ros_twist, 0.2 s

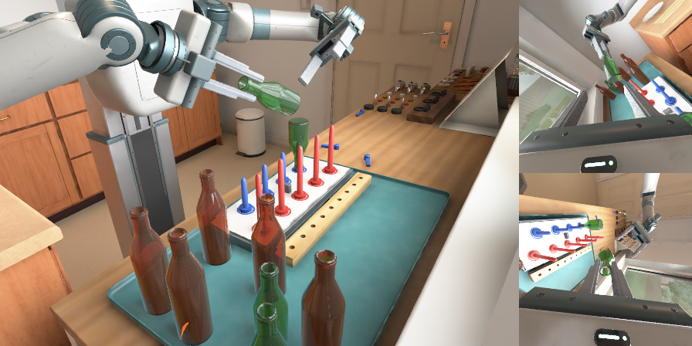R 510 -119 341, 13 88 -46, 23 43 88, 26. L 528 99 336, 21 -95 -24, -77 0 -64, 88. Base. Camera 909 -606 498, -55 69 -47, 80 60 -5

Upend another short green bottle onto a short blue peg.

right_twist: {linear: {x: 0.014, y: 0.102, z: 0.001}, angular: {x: 0.63, y: -0.26, z: 0.26}}
right_gripper: {position: 0.001}
left_twist: {linear: {x: 0.000, y: 0.000, z: 0.000}, angular: {x: 0.00, y: 0.00, z: 0.00}}
left_gripper: {position: 0.088}
cmd_vel: {linear: {x: 0.000, y: 0.000}, angular: {z: 0.00}}
